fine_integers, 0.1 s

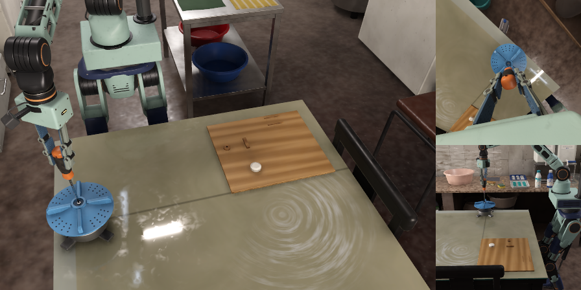R 633 -165 292, 5 -3 -100, -55 -83 0, 31. Base. Camera 1370 12 1009, -68 20 -71, 26 96 2
63305,-16511,29240,29897,-9053,873,3090,0,0,0

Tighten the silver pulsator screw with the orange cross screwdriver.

63446,-16497,28640,29887,-9091,872,3,-7,-7,-1
